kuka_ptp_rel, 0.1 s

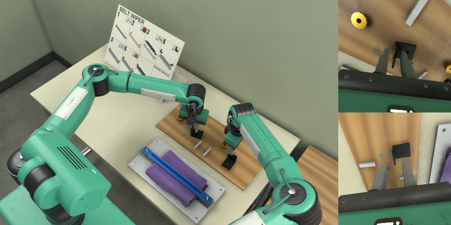R joints 110 23 -117 85 -70 73 -40, 652 -111 94, 0 0 -100, -100 -8 0, 30. L joints 89 24 -94 83 -91 85 -100, 655 88 37, 0 1 -100, 36 -93 -1, 24. Torso joints 585. Base. Camera 20 -370 1131, 45 42 -79, 67 -74 -1

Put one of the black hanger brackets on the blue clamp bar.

R: PTP_REL {A1 -0.34, A2 0.01, A3 -0.12, A4 -0.10, A5 -0.21, A6 -0.25, A7 -0.08}
L: PTP_REL {A1 -0.04, A2 0.12, A3 0.05, A4 0.16, A5 -0.06, A6 -0.17, A7 0.05}
